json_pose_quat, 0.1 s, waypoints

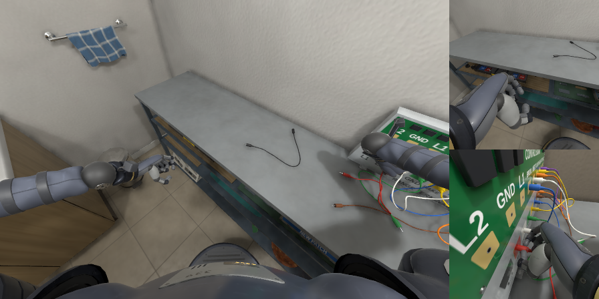R 443 -669 78, 42 -43 -80, -72 -70 0, 2, tips 17 35 106, 18 58 109, 7 45 62, -10 43 56, -22 42 51. L 411 182 90, -10 -57 -82, -98 18 0, 13, tips 17 -27 107, 17 -67 107, 7 -44 74, -10 -40 66, -22 -39 60. Base. Head -2 52. Camera 124 -2 597, 62 -2 -79, -3 -100 0
{"right": {"position": [0.443, -0.669, 0.078], "rotation": [0.123, 0.872, -0.370, 0.295], "gripper": 0.002, "thumb": [0.017, 0.035, 0.106], "index": [0.018, 0.058, 0.109], "middle": [0.007, 0.045, 0.062], "ring": [-0.010, 0.043, 0.056], "little": [-0.022, 0.042, 0.051]}, "left": {"position": [0.411, 0.182, 0.090], "rotation": [0.230, 0.612, -0.732, 0.194], "gripper": 0.013, "thumb": [0.017, -0.027, 0.107], "index": [0.017, -0.067, 0.107], "middle": [0.007, -0.044, 0.074], "ring": [-0.010, -0.040, 0.066], "little": [-0.022, -0.039, 0.060]}, "base": [0.000, 0.000, 0.000], "head": [-0.033, 0.903]}

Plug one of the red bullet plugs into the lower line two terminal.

{"right": {"position": [0.445, -0.669, 0.078], "rotation": [0.120, 0.876, -0.367, 0.290], "gripper": 0.006, "thumb": [0.017, 0.031, 0.106], "index": [0.018, 0.061, 0.109], "ring": [-0.011, 0.044, 0.055]}, "left": {"position": [0.412, 0.182, 0.090], "rotation": [0.231, 0.611, -0.732, 0.193], "thumb": [0.017, -0.027, 0.108], "index": [0.018, -0.067, 0.107], "little": [-0.021, -0.039, 0.059]}}
